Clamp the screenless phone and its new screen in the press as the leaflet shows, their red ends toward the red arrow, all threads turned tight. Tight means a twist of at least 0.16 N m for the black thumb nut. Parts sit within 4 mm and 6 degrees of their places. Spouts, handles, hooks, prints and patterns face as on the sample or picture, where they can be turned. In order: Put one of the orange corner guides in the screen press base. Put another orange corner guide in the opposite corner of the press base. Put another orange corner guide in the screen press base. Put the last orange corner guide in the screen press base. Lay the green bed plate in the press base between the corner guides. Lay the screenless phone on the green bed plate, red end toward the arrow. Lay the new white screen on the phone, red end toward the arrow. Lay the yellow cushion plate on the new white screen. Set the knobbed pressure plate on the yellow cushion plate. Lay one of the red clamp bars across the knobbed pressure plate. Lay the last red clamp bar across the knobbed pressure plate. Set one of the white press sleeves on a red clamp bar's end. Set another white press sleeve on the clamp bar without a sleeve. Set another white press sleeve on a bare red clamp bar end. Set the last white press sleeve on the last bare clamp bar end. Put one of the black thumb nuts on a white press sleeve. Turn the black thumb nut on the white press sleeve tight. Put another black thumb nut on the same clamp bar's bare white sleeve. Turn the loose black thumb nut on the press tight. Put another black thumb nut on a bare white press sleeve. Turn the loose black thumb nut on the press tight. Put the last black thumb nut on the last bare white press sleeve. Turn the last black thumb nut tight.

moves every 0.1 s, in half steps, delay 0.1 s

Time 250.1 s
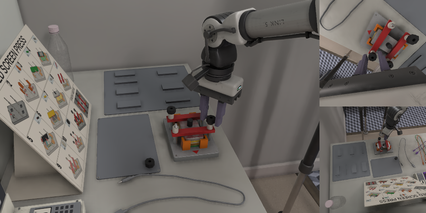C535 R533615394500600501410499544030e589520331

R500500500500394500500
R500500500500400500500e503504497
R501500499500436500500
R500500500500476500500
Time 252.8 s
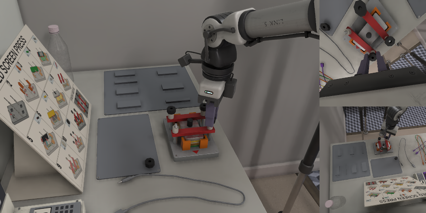C535 R533615393500600500559500581021e590521331

R501500501500614500500
R501500501500614500500
R501500501500614500500
R501500501501614499500
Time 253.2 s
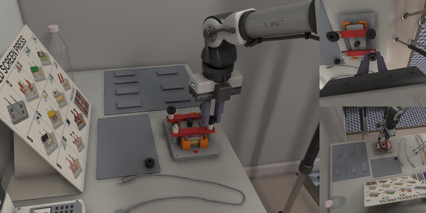C535 R533615393500600500599500510021e590521331

R501500501501616499500
R501500501500616500500
R501500501500614500500
R501500501500614500500
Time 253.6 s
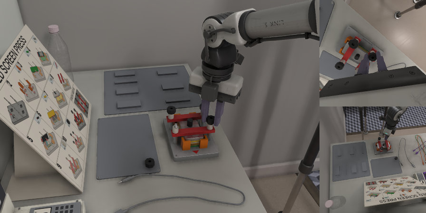C535 R533615393500600500574500433021e590521331

R501500501500614500500
R501500501500614500500
R501500501500614500500
R501500501500608500510
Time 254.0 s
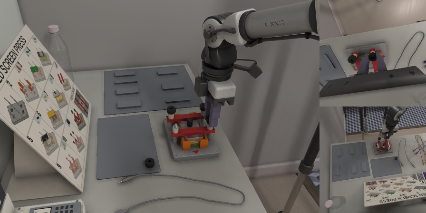C535 R533615393499600500500500400021e590521331

R501500501500568500509
R501500501500526500500
hold
R499500499500492500500
